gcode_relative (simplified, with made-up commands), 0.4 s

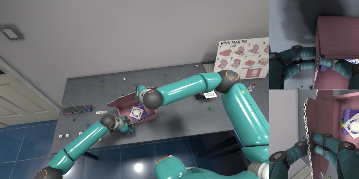R 535 -26 249, 68 -1 -74, -74 2 -68, 0, tips 0 -10 145, 12 4 145, -12 4 145. L 442 61 40, 4 -47 -88, 100 0 4, 0, tips 0 11 128, 12 -4 130, -12 -4 129. Base. Camera 166 102 848, 54 -16 -83, -35 -93 -5

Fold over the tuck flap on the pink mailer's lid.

T1 G91 G1 X-13.1 Y0.2 Z-22.3 A-0.4 B-13.3 C0.1 S0.0
T1 M100 (thumb) 0.0 -20.2 13.3
T1 M100 (index) 0.0 13.8 8.3
T1 M100 (middle) 0.0 12.9 7.4
